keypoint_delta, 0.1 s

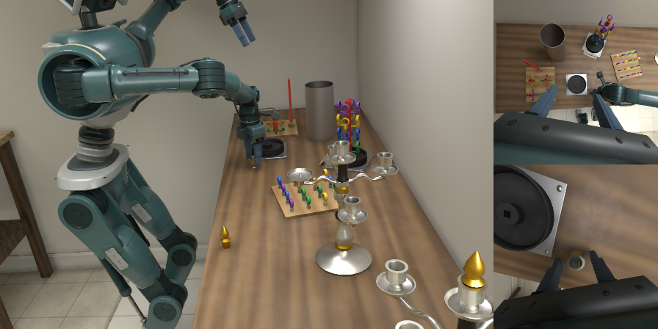R -36 603 1381, 0 100 1, 47 1 -88, 52. L -19 253 1536, 40 91 -12, -29 0 -96, 68. Base. Camera 1439, -4 41 91, 100 10 0

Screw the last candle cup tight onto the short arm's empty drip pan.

R500500500519501465481500535 L500500500
